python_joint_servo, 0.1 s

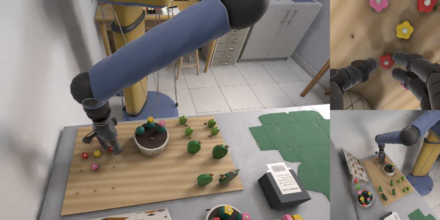R joints 77 43 130 105 62 -17 -29, 113 -801 48, 0 1 -100, -88 47 0, 24, tips 0 -24 176, 15 23 178, -15 23 178. Torso joints 895. Base. Camera 411 -1126 740, -15 65 -75, 96 28 4
arm.servo_j([1.350, 0.743, 2.267, 1.837, 1.085, -0.297, -0.501])
arm.gripper.move(0.024)
arm.move_thumb(0.000, -0.024, 0.176)
arm.move_index(0.015, 0.023, 0.178)
arm.move_middle(-0.015, 0.023, 0.178)
torso.move(0.895)
base.move(0.000, 0.000, 0.000)

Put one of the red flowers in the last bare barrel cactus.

arm.servo_j([1.335, 0.744, 2.289, 1.823, 1.070, -0.303, -0.489])
arm.move_index(0.015, 0.022, 0.178)
